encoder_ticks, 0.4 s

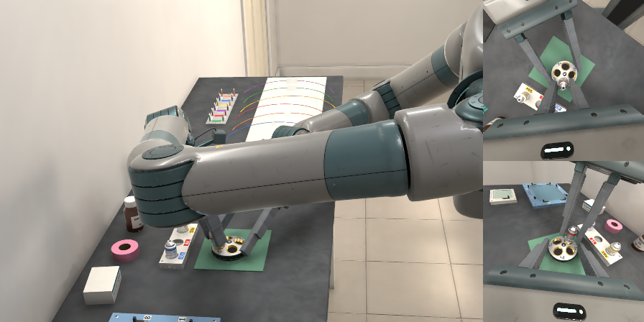R joints 41 41 -66 114 -117 36 -11, 560 -1 874, 29 80 -53, 94 -34 0, 75. L joints 83 20 -97 87 -81 77 -62, 584 18 900, -21 -15 -97, -79 61 7, 31. Torso joints 745. Base. Camera 85 1085 1650, 33 -83 -45, -94 -34 -7
2518,2512,1301,3340,713,2461,1925,75,2998,2275,948,3042,1125,2928,1345,31,745,0,0,2048

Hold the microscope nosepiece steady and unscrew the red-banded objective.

2519,2512,1301,3340,715,2462,1926,68,2973,2278,986,3047,1096,2956,663,31,745,0,0,2048
